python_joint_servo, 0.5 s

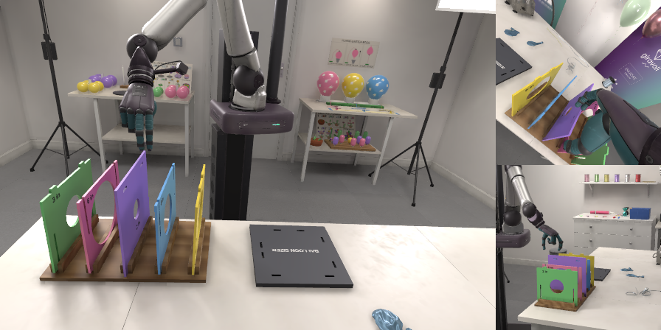R joints 67 25 6 105 49 37 -91, 370 -369 1028, 0 0 -100, 99 -14 0, 69, tips 15 4 124, 24 87 126, 6 89 125, -10 40 66, -22 39 60. Torso joints 728. Base. Camera 1115 -378 1283, -86 33 -40, 32 94 8
arm.servo_j([1.172, 0.437, 0.107, 1.837, 0.854, 0.638, -1.590])
arm.gripper.move(0.069)
arm.move_thumb(0.015, 0.004, 0.124)
arm.move_index(0.024, 0.087, 0.126)
arm.move_middle(0.006, 0.089, 0.125)
arm.move_ring(-0.010, 0.040, 0.066)
arm.move_little(-0.022, 0.039, 0.060)
torso.move(0.728)
base.move(0.000, 0.000, 0.000)

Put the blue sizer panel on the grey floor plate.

arm.servo_j([0.936, 0.366, 0.008, 1.952, 0.872, 0.282, -1.167])
arm.gripper.move(0.038)
arm.move_thumb(0.015, 0.018, 0.124)
arm.move_index(0.024, 0.071, 0.126)
arm.move_middle(0.006, 0.073, 0.125)
arm.move_little(-0.021, 0.039, 0.060)
